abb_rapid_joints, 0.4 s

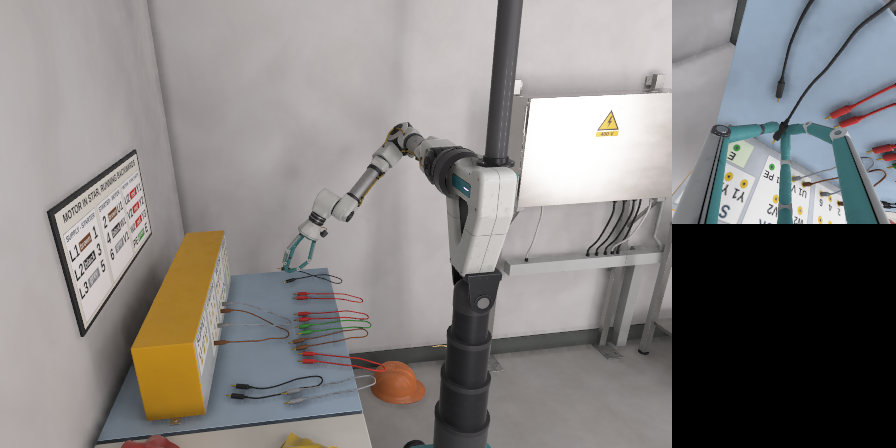R joints 0 94 -40 119 39 -27 -38, 504 -476 926, 55 7 -84, -14 99 -1, 7, tips 0 -15 198, 6 6 197, -5 5 197. Torso joints 463. Base. Camera 477 1030 1675, -10 -93 -36, -99 11 -3
MoveAbsJ [0.1,94.4,-39.7,119.4,39.1,-27.0,-38.4], vmax, fine, tool0;
g_MoveTo 7.3;
Set_thumb [0.0,-14.6,198.3];
Set_index [6.1,5.7,197.3];
Set_middle [-4.7,5.5,196.8];
Set_torso [463.5];
Set_base [0.0,0.0,0.0];

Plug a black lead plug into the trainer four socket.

MoveAbsJ [17.3,75.4,-29.5,120.1,54.0,-60.3,-54.8], vmax, fine, tool0;
g_MoveTo 0.0;
Set_thumb [0.0,-1.2,193.7];
Set_index [-0.4,-4.1,193.6];
Set_middle [1.3,-3.3,192.9];
Set_base [-0.1,0.0,0.0];
